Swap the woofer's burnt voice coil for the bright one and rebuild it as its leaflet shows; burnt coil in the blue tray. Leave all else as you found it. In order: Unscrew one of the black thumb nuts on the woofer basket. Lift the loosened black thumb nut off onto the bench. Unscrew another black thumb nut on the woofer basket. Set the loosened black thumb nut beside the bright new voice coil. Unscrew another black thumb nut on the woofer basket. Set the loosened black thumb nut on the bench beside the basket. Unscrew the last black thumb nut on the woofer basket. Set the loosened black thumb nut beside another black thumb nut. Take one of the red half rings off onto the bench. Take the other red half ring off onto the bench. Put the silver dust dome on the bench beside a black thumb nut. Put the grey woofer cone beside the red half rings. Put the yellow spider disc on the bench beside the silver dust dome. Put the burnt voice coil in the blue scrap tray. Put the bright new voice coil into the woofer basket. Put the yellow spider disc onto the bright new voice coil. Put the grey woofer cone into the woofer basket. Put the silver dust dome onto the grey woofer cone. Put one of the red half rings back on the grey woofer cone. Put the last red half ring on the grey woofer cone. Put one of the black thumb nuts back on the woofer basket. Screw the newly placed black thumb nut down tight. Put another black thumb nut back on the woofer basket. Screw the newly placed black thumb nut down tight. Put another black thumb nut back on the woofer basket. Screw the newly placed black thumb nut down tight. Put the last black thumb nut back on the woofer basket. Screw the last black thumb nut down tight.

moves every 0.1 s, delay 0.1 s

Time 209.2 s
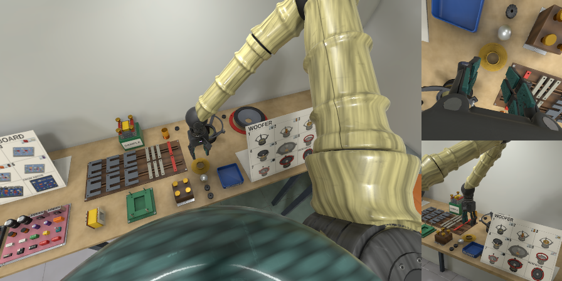C552 R485674370500600501407500465055e562523371 E481552

R506478539e523497496
R507489547500500500497e518507500
R507499549e513513503
R506504550e508517505
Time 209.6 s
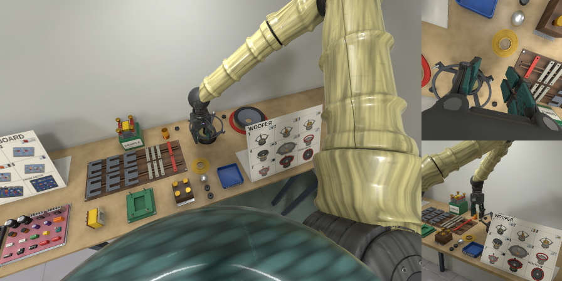C552 R487668386500600500407500464052e569524370 E481552

R506504549e506518505
R507505547e505517505
R506504544e503516505
R505504536
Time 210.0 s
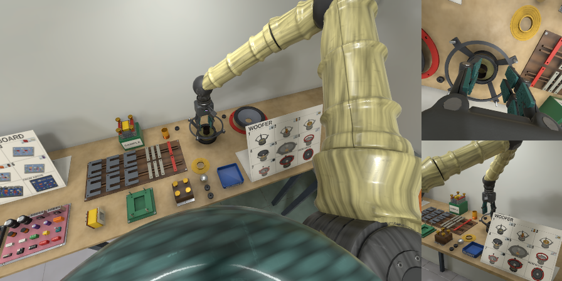C552 R490670410500600500407500464052e573533372 E481552

R503503525
R502501514
R500499505
hold
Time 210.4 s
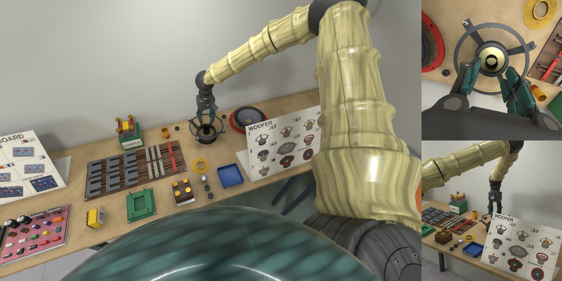C552 R492671417500600500407500464052e573536373 E481552

hold
R500508500
R500518500
R499528499e494518506
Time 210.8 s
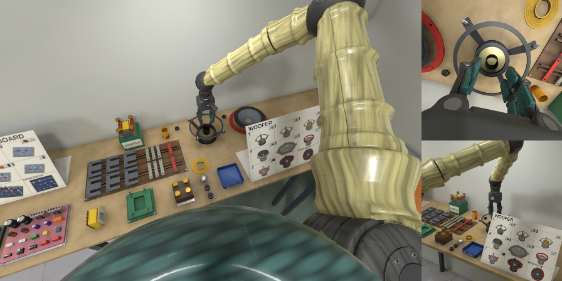C552 R492673417500600500407500464052e572536374 E481552

R499534500e492522507
R500532500e490522507
R500527499500500500500e492517505
R499519499e494511503
